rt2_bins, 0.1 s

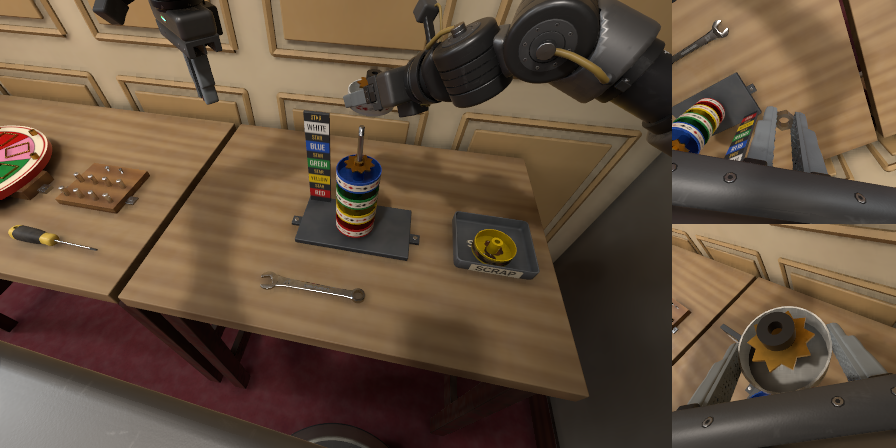R 649 95 291, 56 63 -54, 74 -68 -3, 83. L 538 344 317, 0 0 -100, 59 80 0, 16. Base. Head 15 50. Camera 125 20 567, 62 16 -77, 26 -97 0

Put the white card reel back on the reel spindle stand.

0 116 128 132 128 130 125 69 128 128 128 128 128 128 255 128 128 128 128 128
